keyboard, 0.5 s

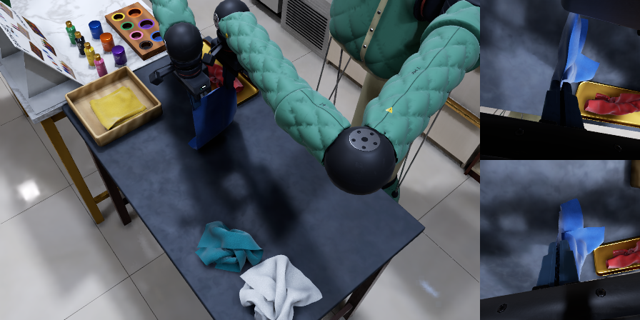R -117 865 814, 5 100 6, -61 -2 79, 2. L -30 864 883, -6 100 -3, -61 -1 79, 3. Base. Camera 1104, 0 81 58, 100 0 0

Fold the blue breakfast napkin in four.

R> d48 f50 s59 i2 j2 z2 L> d48 f50 s59 i3 j2
